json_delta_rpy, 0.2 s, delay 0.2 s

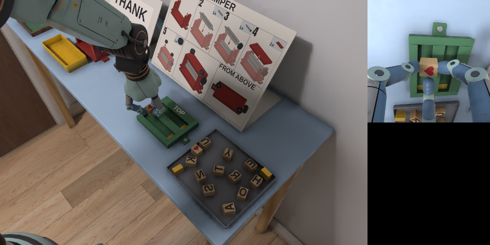R 443 143 66, 14 1 -99, 89 -43 12, 23, tips 0 -22 146, 18 11 146, -13 8 144. Base. Camera 158 -330 687, 40 47 -79, 74 -67 -3

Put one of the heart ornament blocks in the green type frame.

{"arm": {"position": {"x": -0.3, "y": 0.3, "z": -0.2}, "rotation": {"roll": 0.4, "pitch": -0.2, "yaw": -0.1}, "grip": 0.06}}
